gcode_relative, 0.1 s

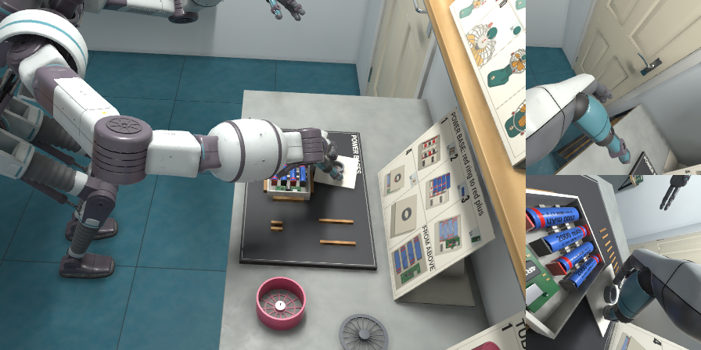R 879 -387 42, 62 0 -79, 0 100 0, 35, tips 21 19 153, 22 96 154, 9 54 93. L 797 83 250, 55 -70 -46, -59 -72 37, 119, tips 21 14 152, 30 -130 154, 6 -130 154. Base. Camera 521 -1450 1131, 10 69 -72, 99 -10 4

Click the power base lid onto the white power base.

T1 G91 G1 X0.0 Y0.0 Z0.0 A0.0 B0.0 C0.0 S25.1
T1 M100 (thumb) 0.0 3.1 0.0
T1 M100 (index) 1.0 -3.1 0.0
